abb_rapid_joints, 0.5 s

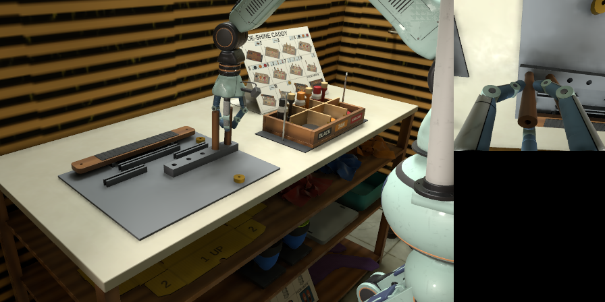R joints -17 35 94 -3 43 -49, 497 157 90, 0 0 -100, 38 92 1, 15, tips 0 -16 147, 13 8 147, -14 8 146. Torso joints 271. Base. Camera -284 945 527, 64 -64 -43, -70 -71 2
MoveAbsJ [-16.8,34.7,94.2,-3.1,43.1,-48.7], vmax, fine, tool0;
g_MoveTo 15.0;
Set_thumb [0.0,-16.0,146.6];
Set_index [12.8,7.8,146.5];
Set_middle [-13.6,7.7,146.4];
Set_torso [271.2];
Set_base [0.0,0.0,0.0];

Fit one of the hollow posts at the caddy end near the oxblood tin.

MoveAbsJ [-16.9,33.3,94.1,-3.0,44.6,-48.8], vmax, fine, tool0;
g_MoveTo 0.0;
Set_thumb [0.0,-0.2,138.8];
Set_index [-5.3,-3.6,134.6];
Set_middle [4.5,-2.4,135.2];
